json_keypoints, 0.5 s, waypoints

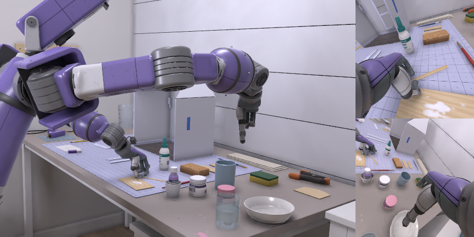R 617 -326 242, 0 0 -100, 71 70 0, 72, tips 15 -12 123, 15 106 124, 6 44 74, -10 40 66. L 544 120 1, 13 -26 -96, -89 -45 0, 8, tips 18 -30 106, 18 -64 108, 6 -43 74, -10 -40 66. Camera -282 -1177 482, 60 79 -16, 80 -60 3
{"right": {"points": [616.9, -326.0, 362.2, 584.6, -358.4, 242.1, 649.9, -293.6, 242.3], "thumb": [14.9, -12.4, 122.9], "index": [15.3, 105.5, 123.8], "middle": [5.8, 43.6, 74.2], "ring": [-10.1, 40.1, 65.9]}, "left": {"points": [527.9, 151.4, 115.4, 531.1, 113.8, 0.6, 556.4, 126.5, 0.6], "thumb": [17.7, -30.4, 106.1], "index": [17.6, -64.1, 107.8], "middle": [6.4, -43.3, 73.9], "ring": [-9.7, -39.8, 66.0]}}

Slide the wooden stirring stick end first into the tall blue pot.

{"right": {"points": [617.9, -325.4, 362.0, 585.3, -358.3, 242.3, 649.7, -293.5, 241.8], "thumb": [14.9, -11.6, 123.2], "index": [15.3, 105.2, 123.6], "middle": [5.8, 43.6, 74.1], "ring": [-9.9, 39.9, 66.4]}, "left": {"points": [528.0, 151.2, 115.2, 534.7, 115.4, 0.4, 553.3, 124.8, 0.5], "thumb": [17.6, -34.3, 106.2], "index": [18.9, -57.5, 107.9], "middle": [6.3, -43.9, 74.1], "ring": [-9.7, -39.9, 66.2]}}
